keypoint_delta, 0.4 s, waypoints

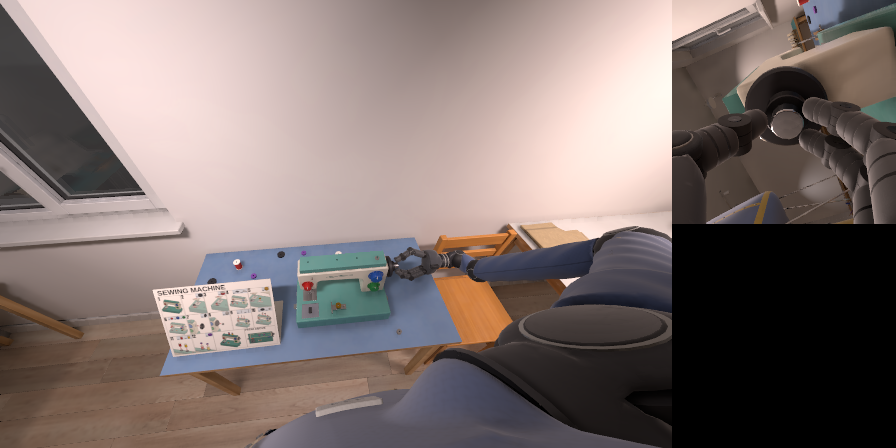R 265 802 550, -99 1 -10, 5 91 -42, 29, tips 0 -26 177, 15 25 178, -15 25 178. Base. Head -20 45. Camera 1745, 0 71 70, 100 1 0

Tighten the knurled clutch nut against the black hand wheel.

R500501499500510497500489503t500504500i500494500m500493500 B500500500
